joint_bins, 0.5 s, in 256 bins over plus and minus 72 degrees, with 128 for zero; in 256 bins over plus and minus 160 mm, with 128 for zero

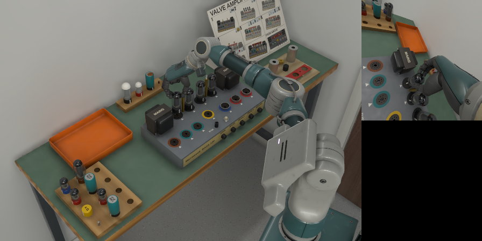R joints 80 63 -74 49 108 -66 -46, 623 -505 164, -1 1 -100, 90 44 0, 27, tips 15 24 124, 24 66 125, 5 65 125, -10 42 56, -22 42 51. Torso joints 675. Base. Camera 33 492 1175, 35 -62 -70, -87 -50 0

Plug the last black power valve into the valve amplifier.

127 127 128 126 128 128 127 32 128 128 128 128 128 128 128 128 128 128 128 128 128 128 128 128 128 128 128
